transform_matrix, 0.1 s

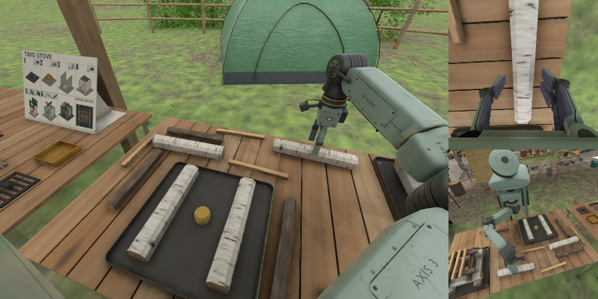R 821 19 65, 0 0 -100, 99 14 0, 68. Base. Camera 230 42 459, 67 38 -64, 49 -87 0
matrix: -0.143 0.990 -0.002 0.821 0.990 0.143 0.000 0.019 0.000 -0.002 -1.000 0.065; gripper: 0.068
base: 0.000 0.000 0.000

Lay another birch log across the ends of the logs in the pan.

matrix: -0.142 0.990 -0.002 0.821 0.990 0.142 0.000 0.019 0.001 -0.002 -1.000 0.038; gripper: 0.035
